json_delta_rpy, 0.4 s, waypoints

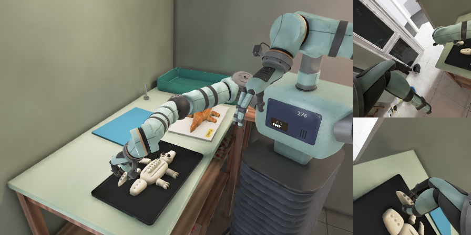R 654 -267 941, -18 -8 -98, 41 -91 0, 17, tips 14 23 105, 18 53 105, 4 53 105. L 467 26 1215, 0 0 -100, -100 0 0, 81, tips 13 10 103, 18 -89 104, 3 -90 105. Base. Camera 936 278 1474, -60 -65 -47, -74 67 2

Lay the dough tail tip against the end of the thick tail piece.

{"right": {"position": {"x": 9.7, "y": 27.6, "z": -28.5}, "rotation": {"roll": -0.2, "pitch": -0.5, "yaw": -4.8}, "grip": 0.04, "thumb": {"thumb_x": 0.4, "thumb_y": 6.1, "thumb_z": -1.3}, "index": {"index_x": -0.3, "index_y": -4.9, "index_z": -1.5}, "middle": {"middle_x": 0.0, "middle_y": -1.2, "middle_z": -0.7}}, "left": {"position": {"x": 0.3, "y": 1.0, "z": -0.2}}}
